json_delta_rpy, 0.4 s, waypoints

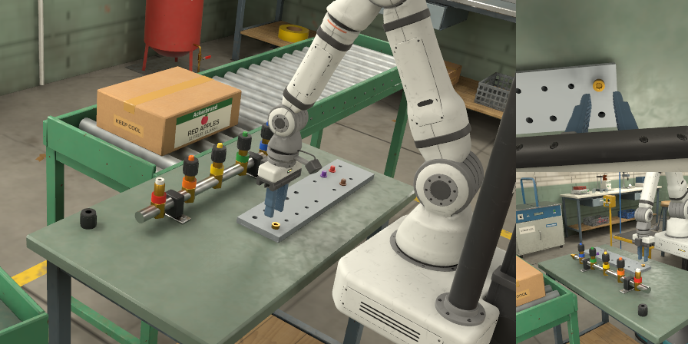R 413 63 65, 0 0 -100, -6 100 0, 29. Base. Camera -378 1245 866, 52 -73 -45, -77 -63 12

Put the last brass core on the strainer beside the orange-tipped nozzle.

{"arm": {"position": {"x": -8.0, "y": -7.0, "z": -15.1}, "rotation": {"roll": -0.2, "pitch": 0.1, "yaw": 0.0}}}
